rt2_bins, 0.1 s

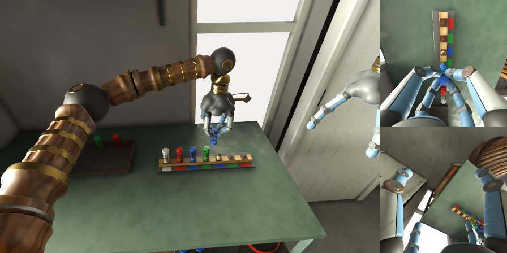R 628 -442 312, 0 0 -100, 0 100 0, 195, tips 0 -110 179, 109 0 179, 0 109 179, -109 0 179. L 716 -36 192, -1 0 -100, -58 -82 0, 20, tips 0 19 178, 19 0 178, 0 -20 178, -20 0 178. Base. Camera 124 6 664, 79 8 -61, 10 -99 0

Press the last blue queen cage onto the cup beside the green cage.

0 128 128 128 128 128 128 0 128 128 128 128 128 128 128 128 128 128 128 128 129 121 117 128 128 128 249 128 128 128 128 128 128 128 128 128 128 128 128 128 128 128
